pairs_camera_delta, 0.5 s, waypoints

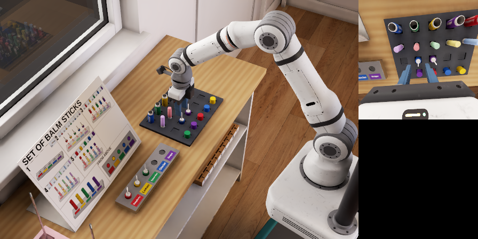R 8 -40 1803, 1 70 72, 49 -63 61, 36. Camera 2148, 0 -70 -72

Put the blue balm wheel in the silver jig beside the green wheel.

position x=+1 y=+38 z=+38
